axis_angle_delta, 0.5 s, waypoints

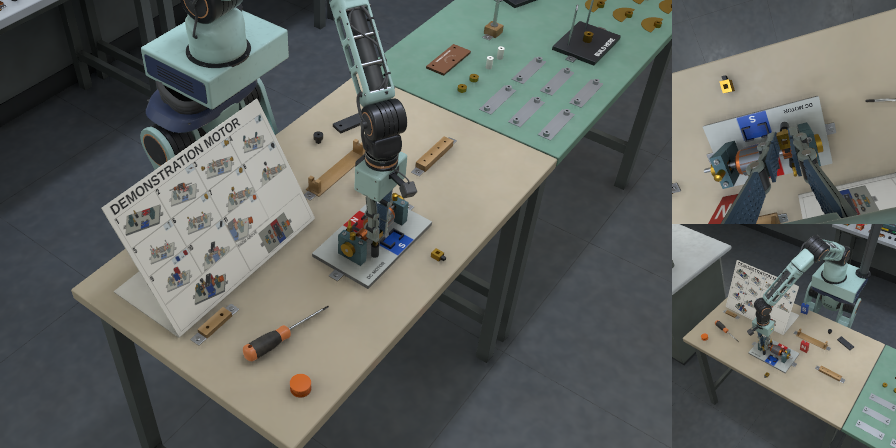R 575 -120 94, -1 0 -100, 1 -100 0, 17. Base. Camera 1245 -1118 1301, -44 56 -71, 79 62 0

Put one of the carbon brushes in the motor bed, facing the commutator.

position: 0.0 0.0 -1.2; gripper: 0.0
base: 0.0 0.0 0.0
